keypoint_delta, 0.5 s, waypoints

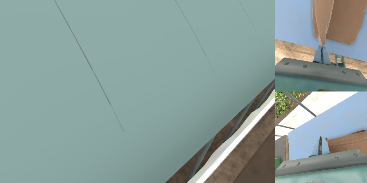R 429 932 1097, 62 74 -26, -71 39 -58, 7. L 127 849 1407, 9 99 6, -77 11 -63, 4. Base. Camera 1065, 1 66 75, 100 -2 0

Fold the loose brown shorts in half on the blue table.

R475526479502498503509496508 L468539472502499503495501498 B500500500
